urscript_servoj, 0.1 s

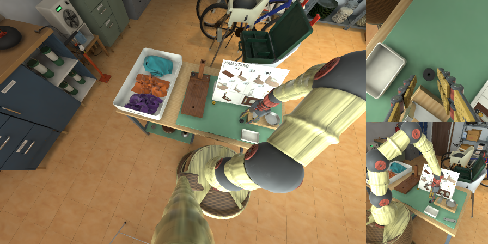R joints 33 7 40 102 6 38 22, 407 -220 874, -7 12 -99, 87 50 0, 46. Torso joints 213. Base. Camera 31 194 1679, 36 4 -93, 9 -100 0
servoj([0.5742, 0.1300, 0.7029, 1.7783, 0.1134, 0.6554, 0.3825])
rq_move(166)
set_torso([0.213])
set_base([0.000, 0.000, 0.0000])

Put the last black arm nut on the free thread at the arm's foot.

servoj([0.5665, 0.1542, 0.7155, 1.7657, 0.1181, 0.6320, 0.3845])
rq_move(178)
set_base([0.000, 0.000, 0.0001])
